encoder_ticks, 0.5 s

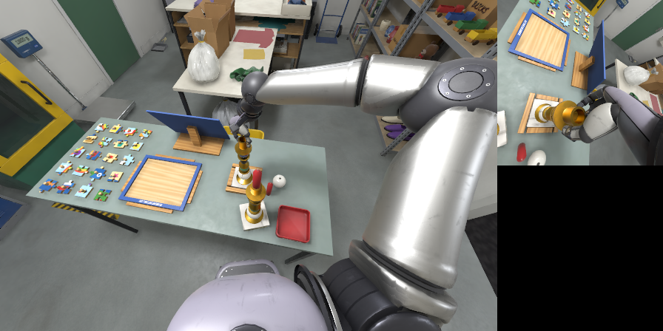R joints 131 27 50 100 -62 -50 19, 490 -23 261, -22 -18 -96, 75 59 -29, 26, tips 13 13 104, 12 66 105, 5 37 62, -8 34 55. Torso joints 820. Base. Head -5 57. Camera 121 -8 680, 55 -5 -84, -9 -100 0
3537,2353,2612,3184,1337,1485,2261,26,13,13,104,12,66,105,5,37,62,-8,34,55,820,0,0,2048,1989,2692

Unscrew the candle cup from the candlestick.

3682,2118,2438,3182,1423,1421,3151,25,13,13,104,12,66,105,5,37,62,-8,34,55,821,0,0,2048,1990,2690
